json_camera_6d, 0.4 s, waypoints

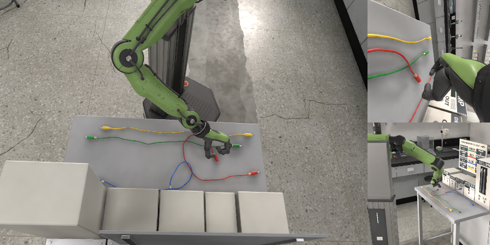R 135 133 1041, 13 92 36, 95 -22 23, 14, tips 17 26 106, 17 68 107, 6 43 74, -10 40 66. Base. Camera 1008, 9 -46 -88
{"arm": {"position": [0.135, 0.133, 1.041], "rotation": [-0.295, -0.313, 0.903, 0.947, -0.223, 0.232], "gripper": 0.014, "thumb": [0.017, 0.026, 0.106], "index": [0.017, 0.068, 0.107], "middle": [0.006, 0.043, 0.074], "ring": [-0.010, 0.040, 0.066]}, "base": [0.000, 0.000, 0.000]}

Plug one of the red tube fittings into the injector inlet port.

{"arm": {"position": [0.133, 0.134, 1.041], "rotation": [-0.296, -0.313, 0.903, 0.947, -0.219, 0.235], "gripper": 0.015, "thumb": [0.017, 0.026, 0.107], "index": [0.017, 0.068, 0.107], "middle": [0.006, 0.043, 0.074], "ring": [-0.010, 0.040, 0.066]}, "base": [0.000, 0.000, 0.000]}
